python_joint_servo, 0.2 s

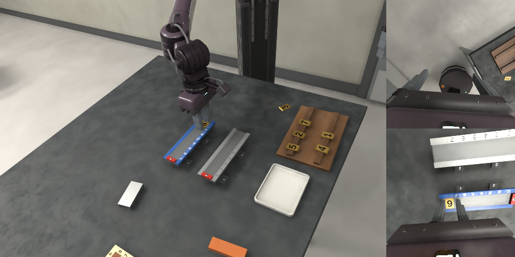R joints 20 10 11 61 -41 -81 -22, 532 -323 42, 0 0 -100, 75 -66 0, 25. L joints 10 -5 10 94 -29 -104 30, 494 228 148, 0 0 -100, 19 -98 0, 110. Torso joints 885. Camera 1165 -338 603, -74 -2 -68, 10 98 -14
right.servo_j([0.357, 0.181, 0.193, 1.069, -0.718, -1.419, -0.385])
right.gripper.move(0.025)
left.servo_j([0.181, -0.091, 0.181, 1.635, -0.506, -1.822, 0.526])
left.gripper.move(0.110)
torso.move(0.885)

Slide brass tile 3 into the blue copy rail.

right.servo_j([0.351, 0.170, 0.211, 1.096, -0.733, -1.445, -0.381])
